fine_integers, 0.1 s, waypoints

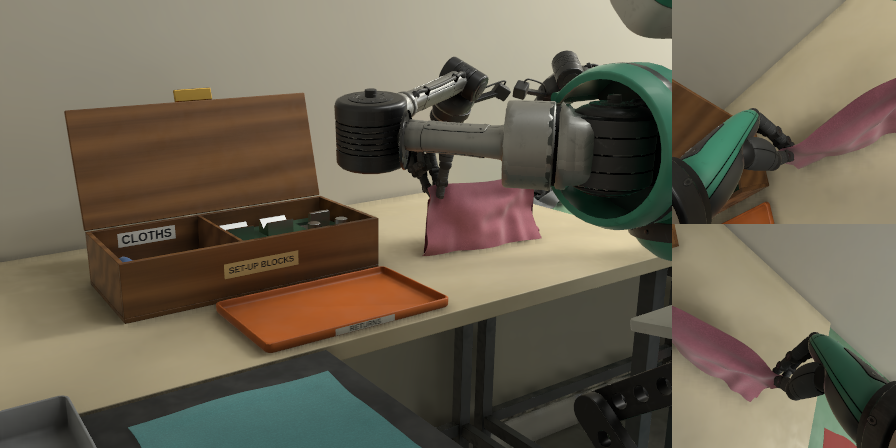R 532 -123 120, -11 0 -99, 99 0 -11, 0, tips 15 38 124, 24 48 125, 6 48 125, -10 43 56, -22 42 51. L 531 94 120, -11 0 -99, -99 0 11, 0, tips 15 -39 126, 24 -51 126, 7 -53 126, -10 -43 56, -22 -42 51. Base. Camera -514 946 434, 82 -50 -27, -52 -85 -1
53173,-12297,11977,-21603,-21692,1257,0,1544,3752,12432,2421,4838,12513,569,4849,12461,-999,4295,5577,-2193,4206,5065,53076,9426,11955,21612,-21611,-1184,0,1499,-3882,12584,2374,-5139,12605,729,-5269,12629,-1027,-4317,5596,-2205,-4209,5109,0,0,0

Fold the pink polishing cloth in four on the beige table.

54694,-12284,11397,-21573,-21646,1287,0,1959,7177,10702,1759,3107,11618,418,3431,11528,-1011,4321,5566,-2101,4037,5228,54539,9444,11407,21556,-21595,-1296,34,1862,-7584,10810,1917,-3332,11806,451,-3626,11675,-1052,-4313,5561,-2151,-4152,5139,15,-3,1
